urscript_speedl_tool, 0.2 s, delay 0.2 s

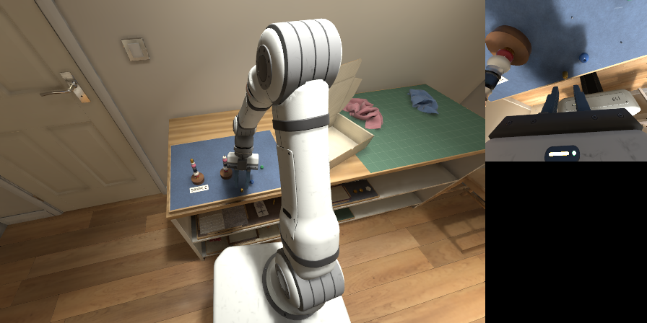R -3 603 384, -4 87 -50, 100 0 -9, 29. Camera 1456, 0 77 64, 100 0 0

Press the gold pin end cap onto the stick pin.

speedl(in_tool([0.027, 0.000, 0.046, 0.00, 0.00, 0.00]), a=5)
rq_move(189)
